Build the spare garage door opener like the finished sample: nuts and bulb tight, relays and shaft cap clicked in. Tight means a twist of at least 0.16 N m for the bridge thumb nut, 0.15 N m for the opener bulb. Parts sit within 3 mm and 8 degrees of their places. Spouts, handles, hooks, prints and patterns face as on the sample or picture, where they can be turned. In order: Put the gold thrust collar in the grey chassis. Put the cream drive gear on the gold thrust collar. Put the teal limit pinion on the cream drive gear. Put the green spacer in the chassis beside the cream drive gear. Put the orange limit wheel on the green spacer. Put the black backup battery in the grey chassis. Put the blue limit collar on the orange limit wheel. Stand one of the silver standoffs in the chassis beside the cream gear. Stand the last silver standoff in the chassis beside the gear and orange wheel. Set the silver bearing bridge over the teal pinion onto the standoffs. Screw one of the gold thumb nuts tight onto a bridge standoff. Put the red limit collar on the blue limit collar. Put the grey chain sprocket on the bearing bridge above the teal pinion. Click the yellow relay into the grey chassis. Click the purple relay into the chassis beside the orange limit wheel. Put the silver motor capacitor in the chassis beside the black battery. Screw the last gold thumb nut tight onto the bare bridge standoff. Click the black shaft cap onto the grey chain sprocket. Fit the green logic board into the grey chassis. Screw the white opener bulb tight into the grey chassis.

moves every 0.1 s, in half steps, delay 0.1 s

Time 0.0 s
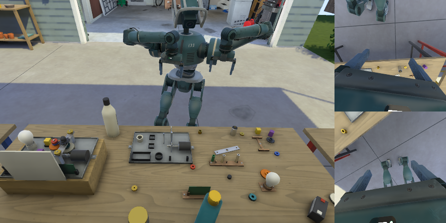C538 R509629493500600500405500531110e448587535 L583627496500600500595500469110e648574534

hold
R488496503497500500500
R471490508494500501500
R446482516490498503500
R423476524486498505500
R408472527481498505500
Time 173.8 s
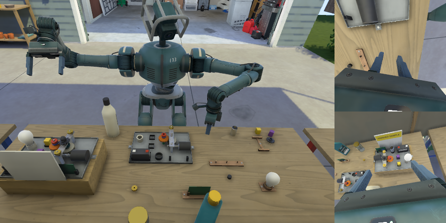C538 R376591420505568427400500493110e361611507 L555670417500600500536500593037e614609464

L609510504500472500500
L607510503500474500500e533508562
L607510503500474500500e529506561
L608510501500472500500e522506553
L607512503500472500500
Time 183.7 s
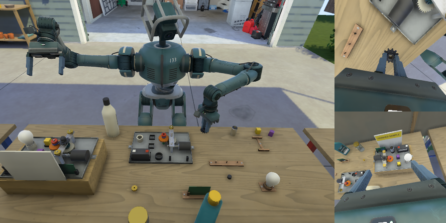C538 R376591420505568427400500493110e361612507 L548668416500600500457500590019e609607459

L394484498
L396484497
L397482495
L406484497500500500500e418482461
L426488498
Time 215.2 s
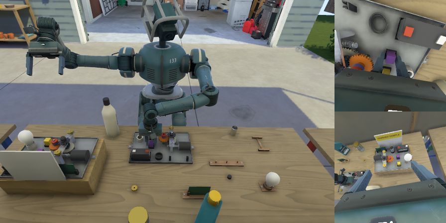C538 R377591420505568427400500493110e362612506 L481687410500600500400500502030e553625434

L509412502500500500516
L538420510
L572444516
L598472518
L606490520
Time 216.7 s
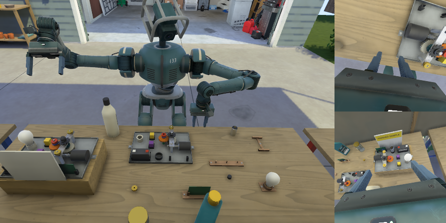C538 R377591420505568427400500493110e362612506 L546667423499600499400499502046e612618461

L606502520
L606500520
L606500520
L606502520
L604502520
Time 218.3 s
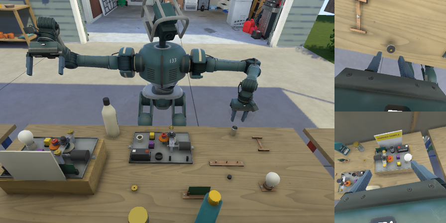C538 R377591420505568427400500493110e362612506 L599668434500600500400500502046e630618502

L498554496
L498560496
L498552499
L498538499
L500532500
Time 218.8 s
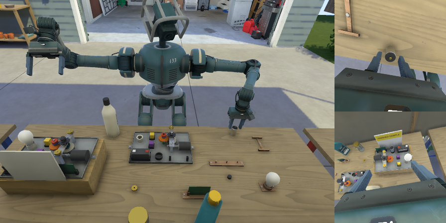C538 R377591420505568427400500493110e362612506 L598681433500600500400500502046e630619501

L500526500
L500516500
hold
hold
L500500500500500500479
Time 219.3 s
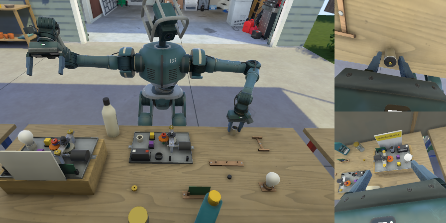C538 R377591420505568427400500493110e362612506 L598686433500600500400500503046e630620501

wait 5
L500500500500500500495
hold
hold
hold
hold
L500482500
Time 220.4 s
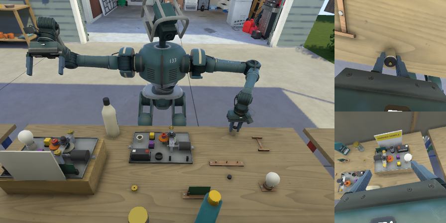C538 R376591420505568427400500493110e362612506 L598686433500600500400500503029e630620501

L502464501
L502458501
L499462502
L499478502
L500492500
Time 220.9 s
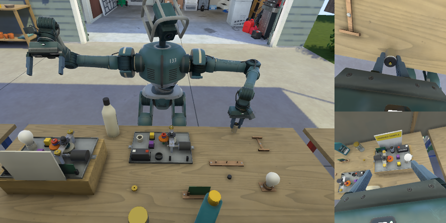C538 R377591420505568427400500493110e362612506 L598678433500600500400500502029e630619502

hold
hold
B500500499
B502503492
B505507479
B509513464
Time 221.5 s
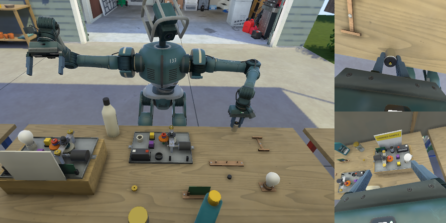C538 R376591421505568427400500494110e362612507 L598677432500600500400500503029e630619500

B512517451
B515521439
B517523432
B518525427
B518525426
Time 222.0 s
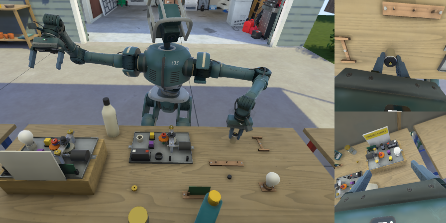C538 R367591438491568427401500513110e369612525 L587677408500600500402500522029e632619468

L500498500 B517524428
B516523433
B514520442
B512516454
B508511467
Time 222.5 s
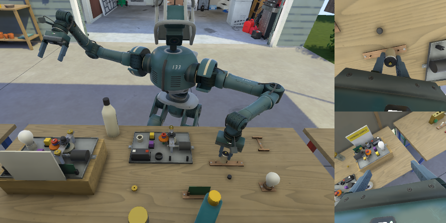C538 R361591463473568432407500537110e385612547 L566677379500600500411500546029e625619426

B504506482
hold
hold
hold
hold
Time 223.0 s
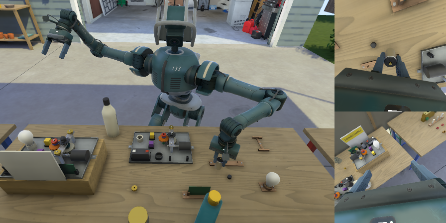C538 R361591470469568434410500543110e390612552 L560677372500600500414500551029e621619416

hold
L483498505
L463498512
L437496519
L420494524
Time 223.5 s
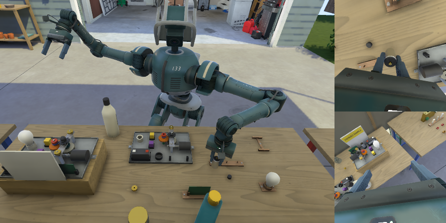C538 R361591470469568434410500543110e390612552 L555677374500600500414500551029e620619414

L409494528
L405496530
L403496530
L403494530e424502445
L404492529e415504449
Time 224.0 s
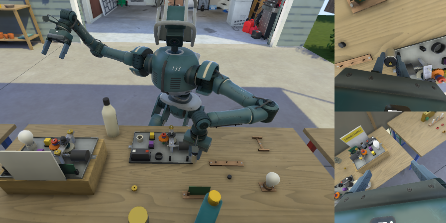C538 R361591470469568434410500543110e390612552 L532676381500600500414500551029e605623400

L404494529e409506454
L403496530e410508460
L404494529500500500500e408502466
L409494528
L416494526
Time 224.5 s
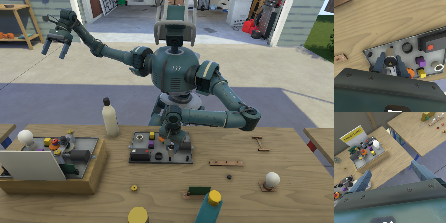C538 R361591470469568434410500543110e390612552 L504675389500600500414500551029e581624388

L437498519
L456498514
L479498507
L493498502
hold
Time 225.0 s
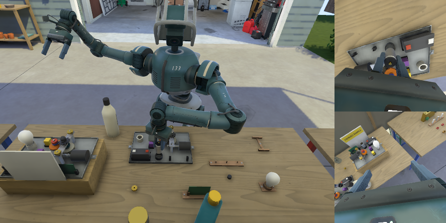C538 R361591470469568434410500543110e390612552 L491674393500600500414500551029e566624385

hold
L500514497
L500528497
L500532497
L500524500
L500516500
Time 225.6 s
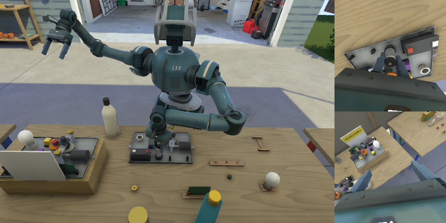C538 R361591470469568434410500543110e390612552 L491679392500600500414500551029e566626385

L500512500
L500508500
hold
hold
hold
L500504500
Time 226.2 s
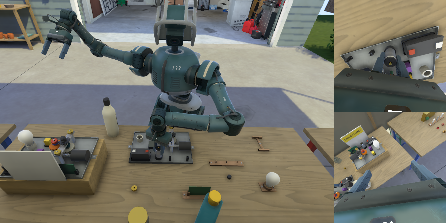C538 R361591470469568434410500543110e390612552 L491682393500600500414500551029e566628385

L500510500
L500514500
L500514500
hold
hold
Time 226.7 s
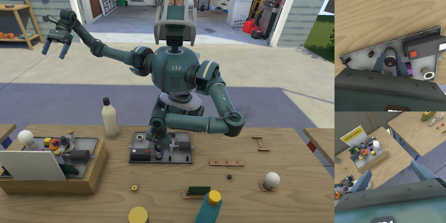C538 R361591470469568434410500543110e390612552 L491685393500600500414500551029e566629386

hold
L500502500500500500510
L500502500500500500509
hold
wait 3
L500482500
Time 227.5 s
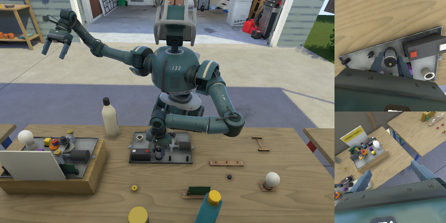C538 R361591470469568434410500543110e390612552 L491685393500600500414500551038e566629386

L498460499
L493438489500498500500
L484434475500496500500
L467460448500490500500
L454492426500486500500
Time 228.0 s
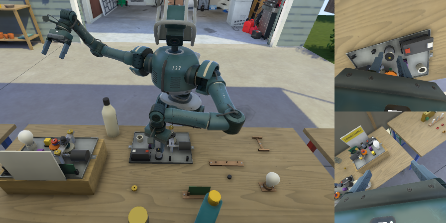C538 R361591470469568434410500543110e390612552 L489674390500600500413500550038e564624385

L447514415500484500500
L445520414500484500500
L445522414500486500500
L444522413499486502500
L446522417499486502500
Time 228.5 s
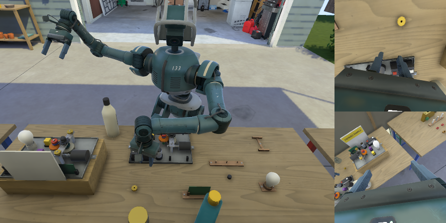C538 R361591470468568434410500543110e390612552 L476676369500600501407500538038e549624385

L452518425497486500500
L462514442497488500500
L474510459497492500500
L486506479
L496504492
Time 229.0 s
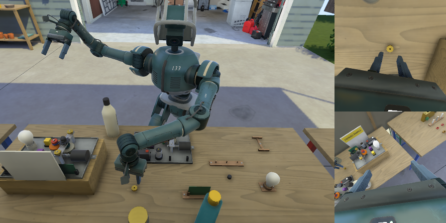C538 R360591470469568434410500543110e390612552 L466680352500600501404500528038e530624390

hold
hold
L503518500
L507536501
L507548501
